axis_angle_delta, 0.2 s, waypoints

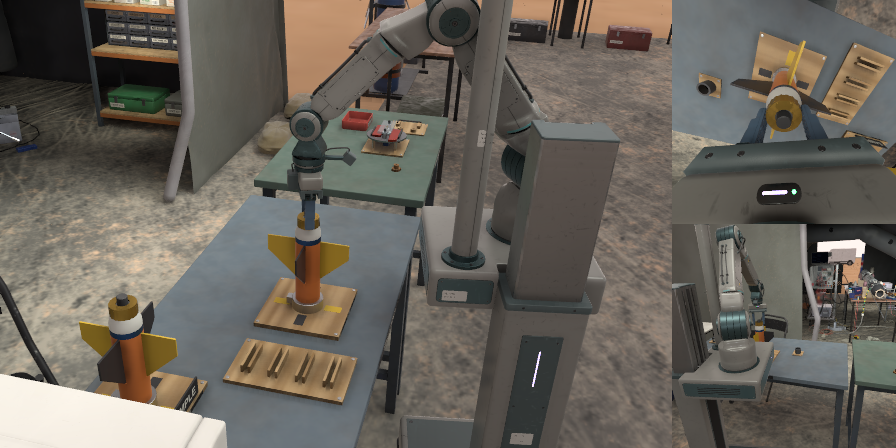R 38 480 1005, 0 1 -100, -98 -21 0, 48. Base. Camera -1269 368 1685, 88 3 -47, 5 -100 3

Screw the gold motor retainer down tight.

position: 0.0 -0.1 -0.1; rotation: -0.09 0.14 -0.99 3.0; gripper: 4.3
base: 0.0 0.0 0.0
